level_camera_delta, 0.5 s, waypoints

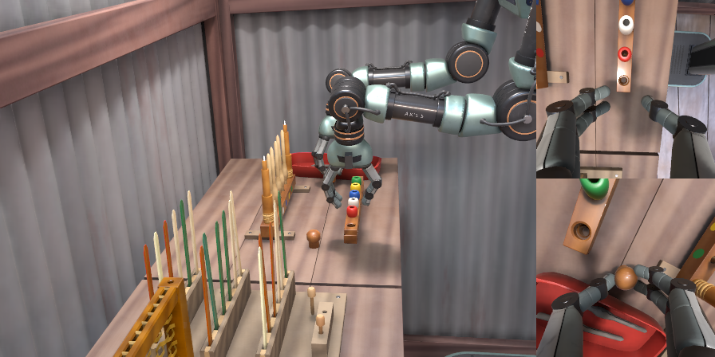R 131 564 1551, -13 98 -12, -93 -16 -32, 22, tips 0 -21 145, 12 19 146, -12 17 146. L 142 506 1204, 4 98 22, 98 0 -19, 41, tips 0 30 146, 12 -28 147, -12 -28 146. Base. Camera 613, -2 35 94, 100 7 0

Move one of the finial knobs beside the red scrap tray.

R496515510500523501485t500511496i500491497m500492497 L500500500500500500501t500500500i500500500m500500500 B500500500
